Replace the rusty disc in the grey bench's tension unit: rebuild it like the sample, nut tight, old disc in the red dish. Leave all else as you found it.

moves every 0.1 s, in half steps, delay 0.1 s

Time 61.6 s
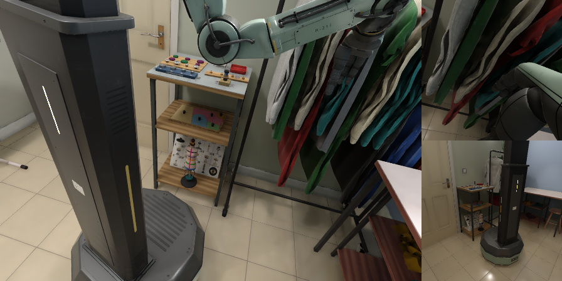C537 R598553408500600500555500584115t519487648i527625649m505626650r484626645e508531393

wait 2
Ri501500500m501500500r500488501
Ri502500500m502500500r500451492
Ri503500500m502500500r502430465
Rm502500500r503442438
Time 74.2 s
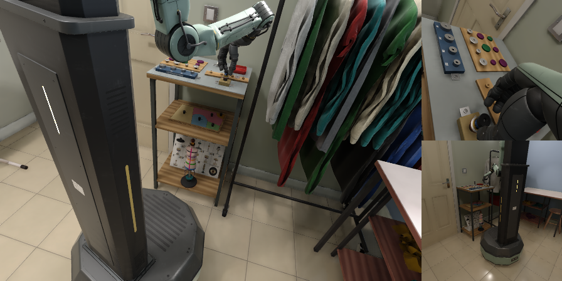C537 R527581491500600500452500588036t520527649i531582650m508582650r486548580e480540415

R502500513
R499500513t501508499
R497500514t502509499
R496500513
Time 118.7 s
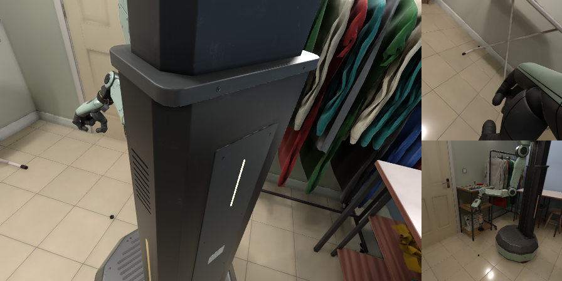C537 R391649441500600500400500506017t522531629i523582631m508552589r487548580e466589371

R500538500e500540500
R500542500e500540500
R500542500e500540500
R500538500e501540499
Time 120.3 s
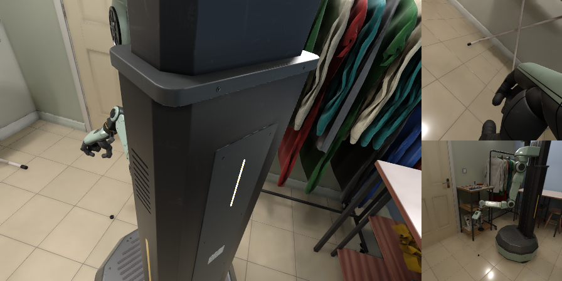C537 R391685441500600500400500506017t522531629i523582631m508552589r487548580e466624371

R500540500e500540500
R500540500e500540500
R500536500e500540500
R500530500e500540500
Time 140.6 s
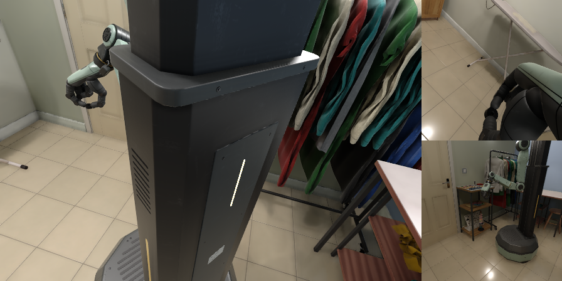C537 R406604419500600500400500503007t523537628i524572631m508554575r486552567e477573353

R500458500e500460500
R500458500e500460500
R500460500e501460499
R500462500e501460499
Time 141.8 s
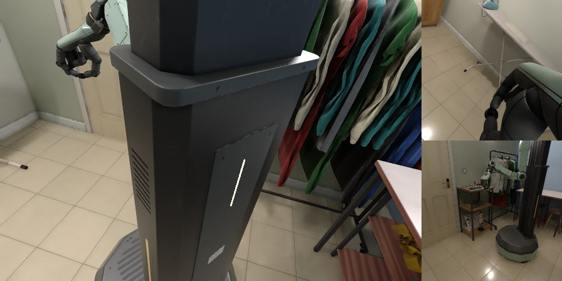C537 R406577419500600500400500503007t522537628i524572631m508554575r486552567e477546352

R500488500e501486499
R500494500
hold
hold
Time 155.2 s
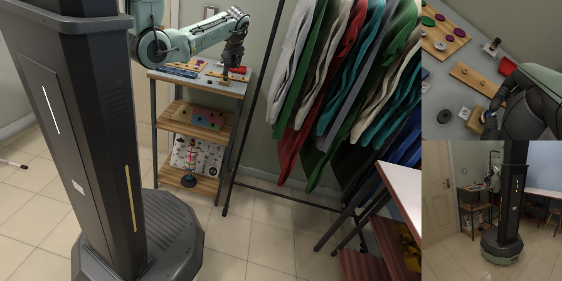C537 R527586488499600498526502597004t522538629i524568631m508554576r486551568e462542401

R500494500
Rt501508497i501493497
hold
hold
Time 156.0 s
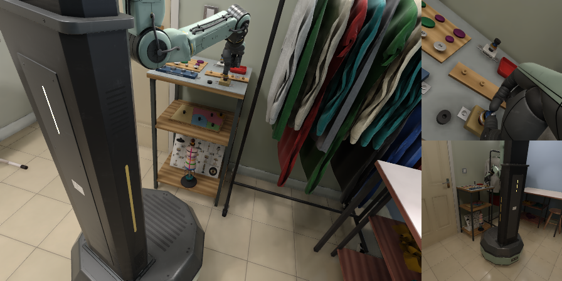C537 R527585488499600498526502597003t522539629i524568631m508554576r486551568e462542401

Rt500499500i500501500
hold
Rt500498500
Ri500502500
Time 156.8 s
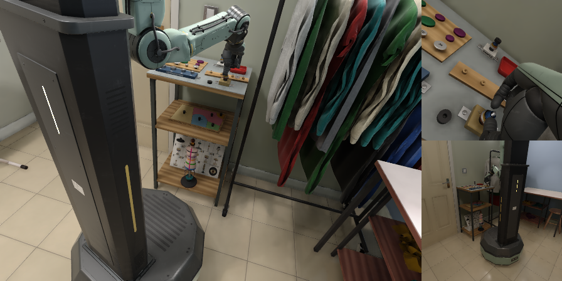C537 R527586488500600498526502597011t522535629i524576631m508553581r487550572e462542401

Rm499499506r500499506
R500504500t500501500m500499505r500499504
R500506500t500501500i500499500r500499503
R500504500t500505500i501495500
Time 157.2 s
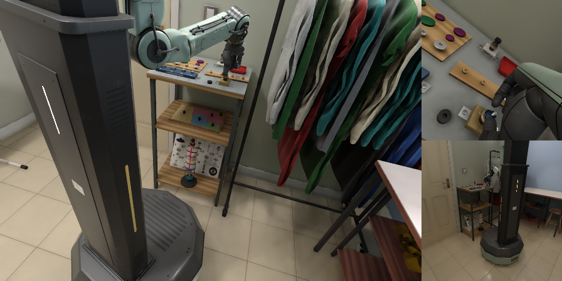C537 R527586488500600498526502597011t522535629i523578630m508552589r487549579e462542401

R500502500
Ri501495500
Ri500495500
Ri500495500
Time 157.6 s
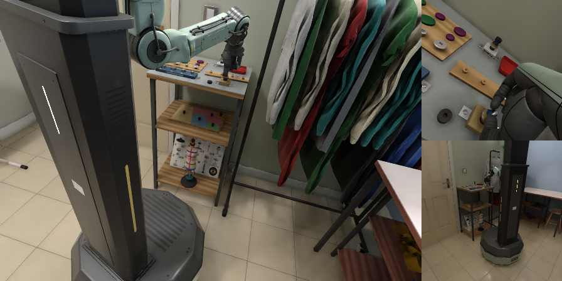C537 R527587488500600498526502597003t523540629i524572630m508553589r487548580e462542401

Rt500497500i500499500
Rt500500499i500498499r500500499
Rt501503498i501496498m500500496r500500496
Rt500507497i501493497
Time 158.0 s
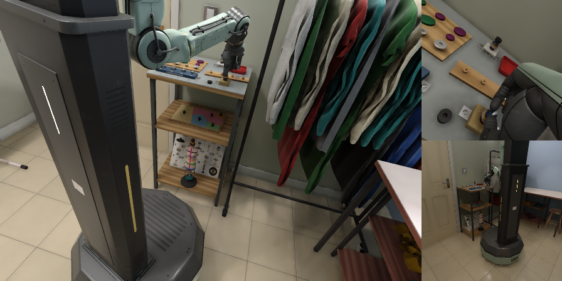C537 R527587488500600498526502597003t522539628i524569630m508553589r487548579e462542401

Rm500500496r500500496
Rt500507497m500500496r500500497
Rm500500496r500500497
Rm500500496r500500497
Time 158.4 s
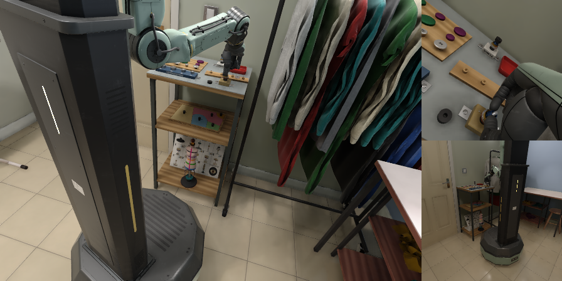C537 R527587488500600498526502597003t522539629i524569631m508553583r487548574e462542401

Rm500500496r500501497
hold
Rm500500497r500501497
R500498500
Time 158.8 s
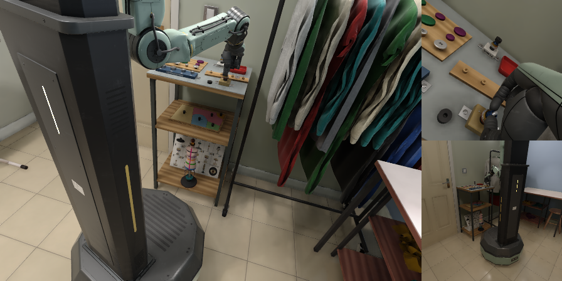C537 R527587488500600498526502597003t522539629i524569631m508553579r487549571e462542401

Rt501507497m500501498r500501498
hold
R500498500m500501499r500502499
hold
R500496500
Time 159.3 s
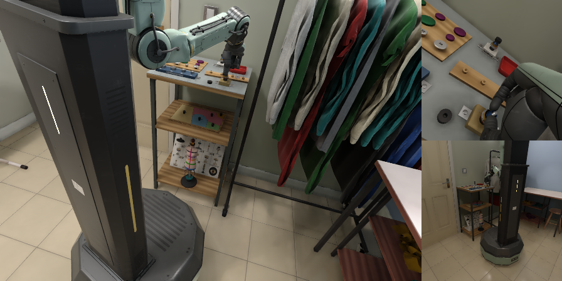C537 R527586488500600498526502597004t522539629i524569631m508554576r487551568e462542401

R500494500
R500494500
R500494500
hold
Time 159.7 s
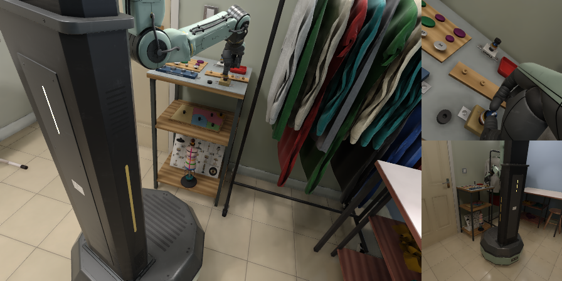C537 R527585488499600498526502597004t522539629i524569631m508554576r487552568e462542401

R500498500
hold
hold
R500492500
R500484500
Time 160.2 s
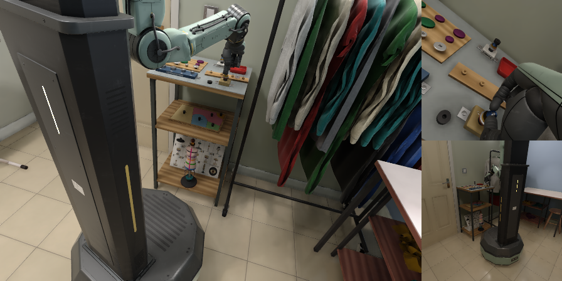C537 R527585488499600498526502597004t522539629i524569631m508554576r487552568e462542401

R500474500
R496468501
R475472506500498500500
R448484508500494500500
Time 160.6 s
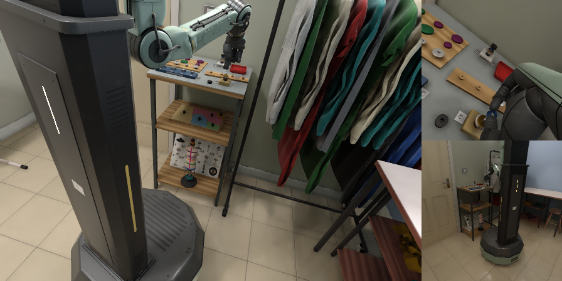C537 R526579488500600498526502597004t522539629i524569631m508554576r487552568e463542401

R424494509500492500500
R414504511500490500500
R422530511500492500500
R442556508501494501500
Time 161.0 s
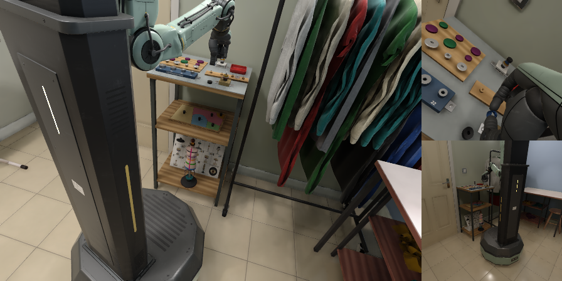C537 R509578490501600498520502598004t522539629i524569631m508554576r487552568e458542396

R470568505
R492566500
R500550500
R500536500
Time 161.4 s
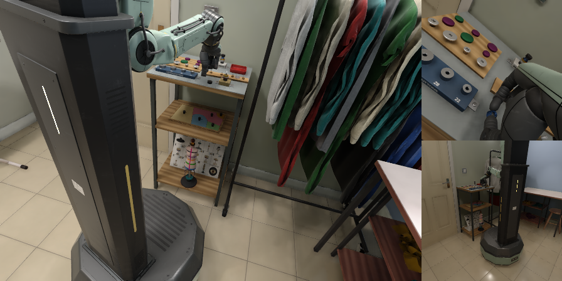C537 R504593491500600498518502598004t522539629i524569631m508554576r487552568e455542391

R500524500500500500500
R501516499t501506498i501495498
Rt500502499i500498499
Rt500499500i500501500
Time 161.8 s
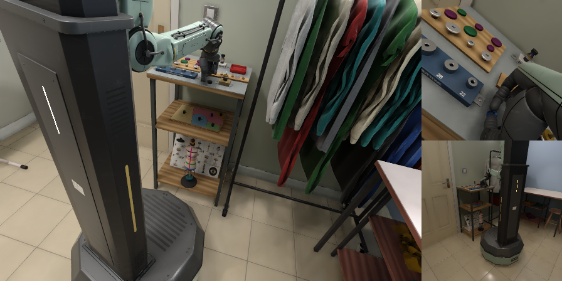C537 R504597491500600498518502598004t522539629i524569631m508554576r487552568e455542390

hold
Rt500498500
Ri500502500m500500501r500500501
Rt500496500i499507500m500499506r500498505
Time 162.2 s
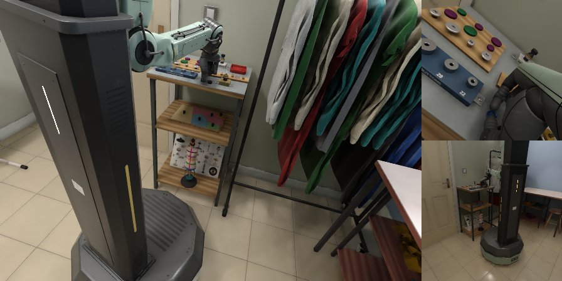C537 R504597491500600498518502598006t522537629i524570631m508554576r487552568e455542390

Rt500493501i499510500m500498509r500497508
Rt500495500i499507500m500498509r500497508
Rt500499500m500500507r500499506
hold
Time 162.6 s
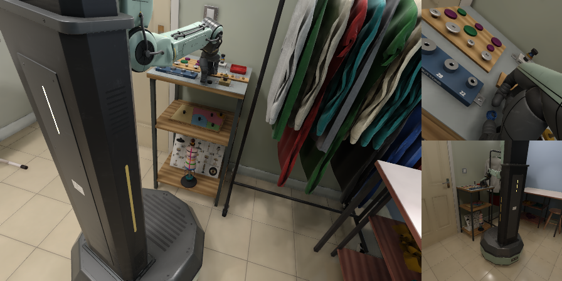C537 R504597491500600498518502598015t522531629i523579631m508552586r487548577e455542390

Rr500500502
Rm500500501
Rr500500501
hold
Rt501499500i500502500
R500492500t501498500
R500478500t500498500
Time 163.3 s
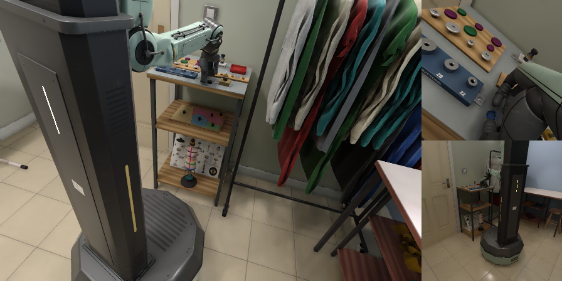C537 R504597491500600498518502598015t522533629i523580631m508552589r487548580e455542390

R500460500
R500444500
R507432499500506500500
R516428498499514501500
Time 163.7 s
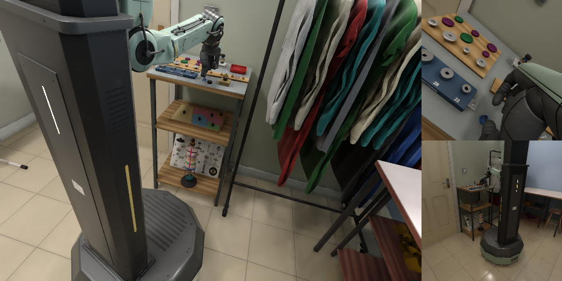C537 R504589491500600499518501598017t522531629i523581631m508552589r487548580e455542391

R525448497499524501500
R535474495500532500500
R540490494500534500500
R540496494500536500500
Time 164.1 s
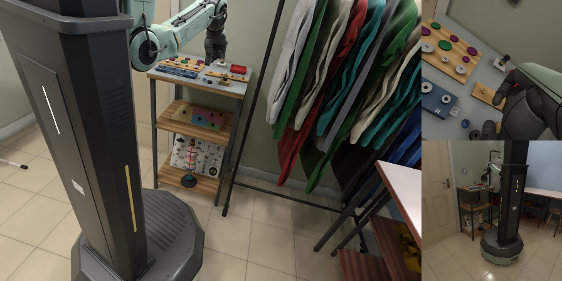C537 R509578490499600499535502594017t522531629i523581631m508552589r487548580e456542393

R538500495499536499500
R538500495499536499500
R538500495500536500500
R538502495500534500500
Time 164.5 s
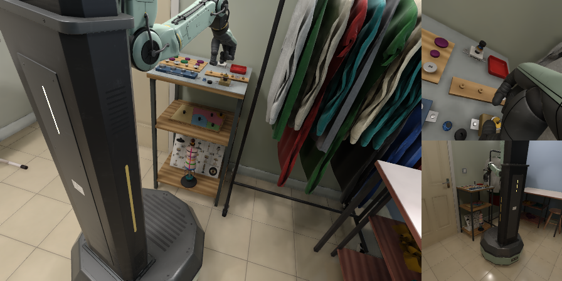C537 R518577489499600499559502581017t522531629i523581631m508552589r487548580e457542394

R540510494499534499500
R535520495499532499500
R521534498500520497500
R507544499
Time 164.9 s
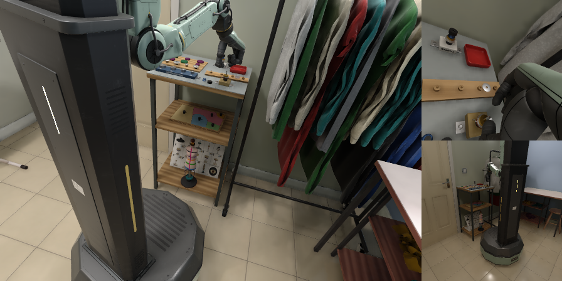C537 R526579488498600499578502562017t522531629i523581631m508552589r487548580e460542397

R500538497
R499524499500500500500
R500512500
hold
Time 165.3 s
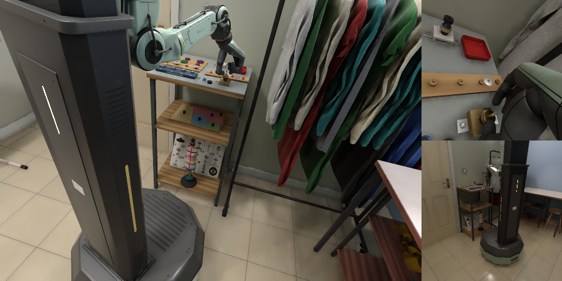C537 R527587488499600499580502560017t522531629i523581631m508552589r487548580e459542396

hold
hold
Rt500504500i500496500
Rt500505500i500495500
Ri501495500
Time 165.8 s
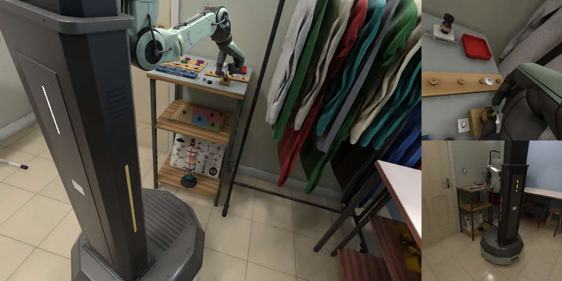C537 R527588488499600499580502560016t522532629i523581631m508552589r487548580e459542396

Ri501494500
Rt500502500i501495500
Rt500502500i500495500
Rt500503500i500495500
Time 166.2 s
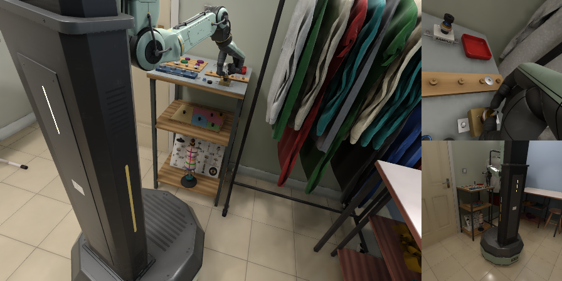C537 R527588488499600499580502560008t522536629i524573631m508552589r487548580e459542396

Rt500499500i500499500
Rt500501498i500497498r500500499
Rt501504497i501495497m500500497r500500497
Rt501507497i501494497m500500496r500500496
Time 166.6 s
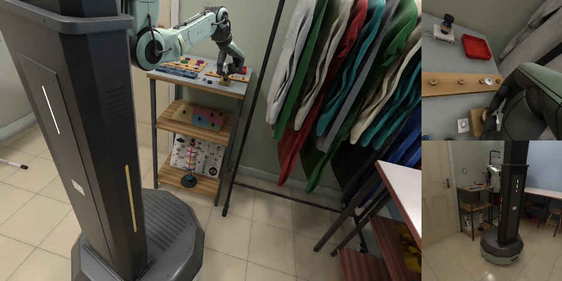C537 R527588488499600499580502560007t522536629i524571631m508552589r487548579e459542396

Rm500500496r500500496
Rt500507497i501493497m500500496r500500497
Rm500500496r500500497
Rm500500496r500500497
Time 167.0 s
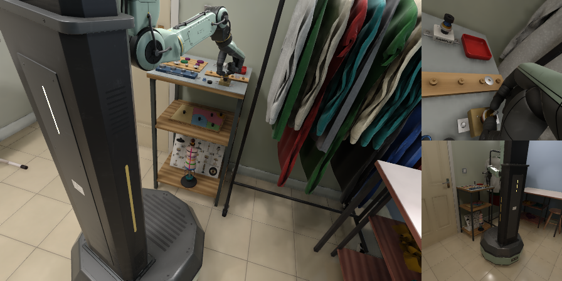C537 R527588488499600499580502560006t522536629i524571631m508552584r487549575e459542396

Rm500500496r500501497
Rm500500496r500501497
hold
R500498500m500501497r500501497
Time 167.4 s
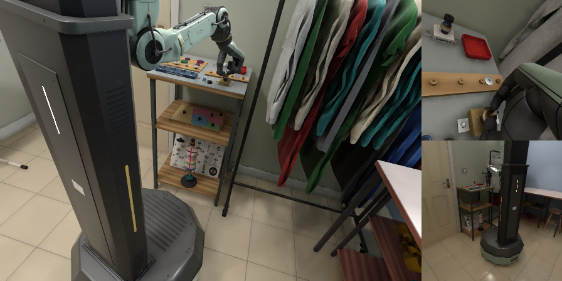C537 R527588488499600499580502560006t522536629i524571631m508553579r487549571e459542396

R500496500
R500494500
R500492500m500501500r500502499
R500492500
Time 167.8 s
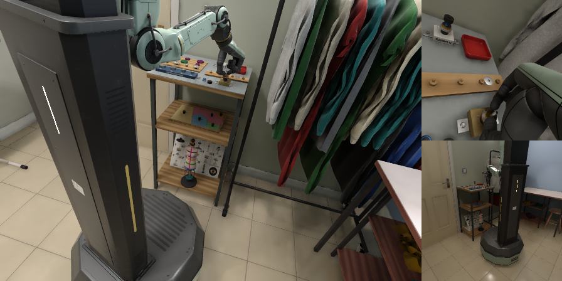C537 R527587488499600499580502560007t522536629i524571631m508553576r487550568e459542396

hold
hold
hold
R500494500
R500486500
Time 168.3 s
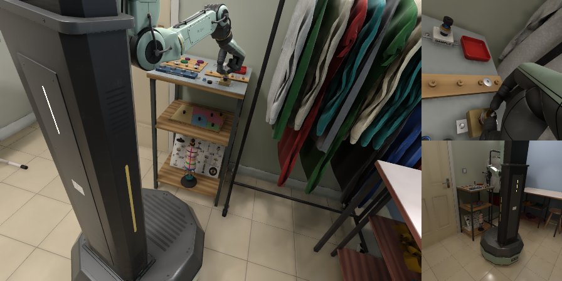C537 R527586488499600499580502560007t522536629i524571631m508554576r487552567e459542396

R500476500
R500470503500502500500
R499468510500506500500
R497472520500512500500
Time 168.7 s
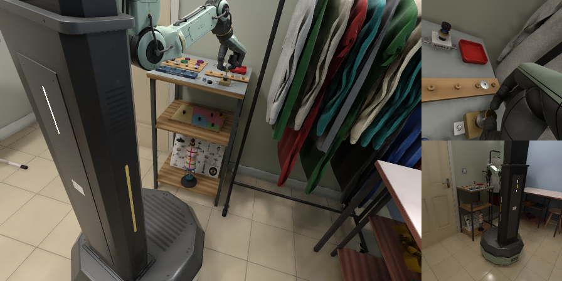C537 R527581488499600499580502560007t522536629i524571631m508554576r487552567e459542397

R496484535499522501500
R494496550499530501500
R491500555500532500500
R492500554500534500500
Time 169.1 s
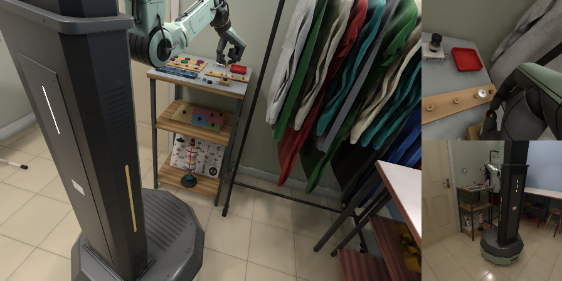C537 R526577495498600499589502546007t522536629i524571631m508554576r487552567e464542404

R492498554500534500500
R492498554500534500500
R492500554500534500500
R491500555500532500500
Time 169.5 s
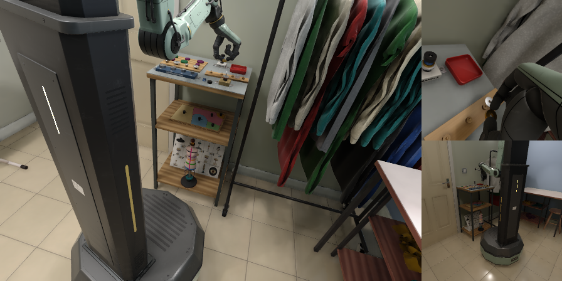C537 R524577507498600500598502521007t522536629i524571631m508554576r487552567e468541418

R491502555500532500500
R494510552500532500500
R495532542500528500500
R495554531500520500500
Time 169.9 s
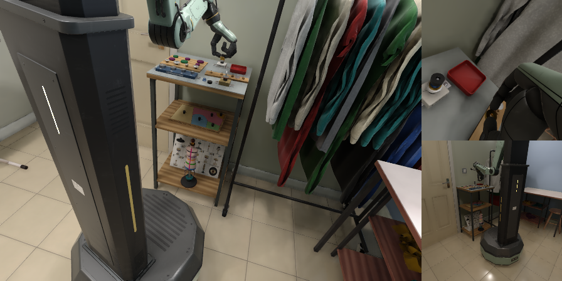C537 R523579519498600500600502496007t522536629i524571631m508554576r487552567e471536434

R497564517500510500500
R499558504
R499546499
R499532499
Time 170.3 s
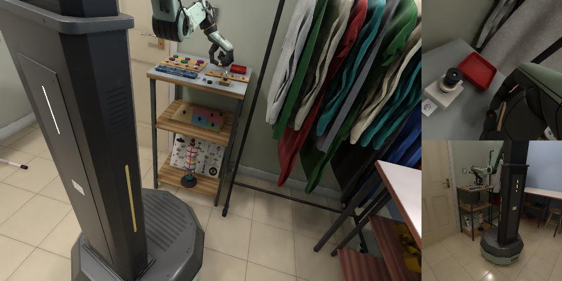C537 R522591524499600500599501486007t522536629i524571631m508554576r487552567e471534440

R500522500
R500514500t501506498i501495498
R500506500t500502499i500498499
Rt500499500i500501500
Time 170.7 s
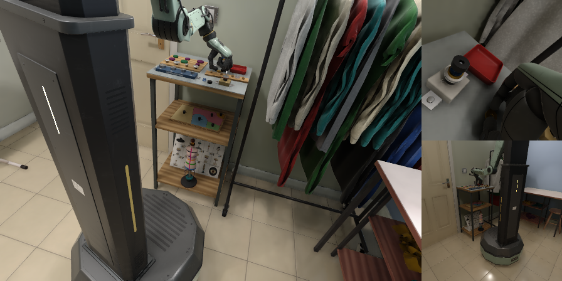C537 R522597524498600500599502486007t522536629i524571631m508554576r487552567e471534440

hold
Rt500498500i500502500
Rt500497500i499505500m500499504r500498503
Rt500495500i499508499m500500507r500497507
Rt500495500i499508500m500500507r500497508
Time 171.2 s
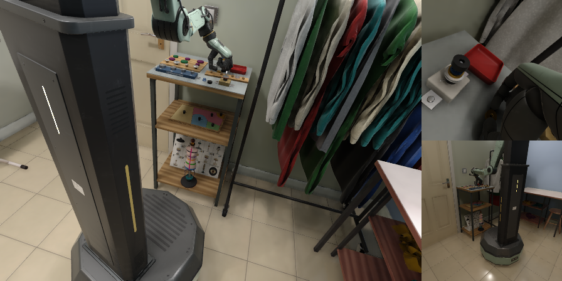C537 R522597524498600500599502486011t522534629i524573631m508554577r487552568e471534440

Rt500498500m499500507r500498507
Rt500501500i500502500m499499506r500499505
Rm500499505r500500504
hold
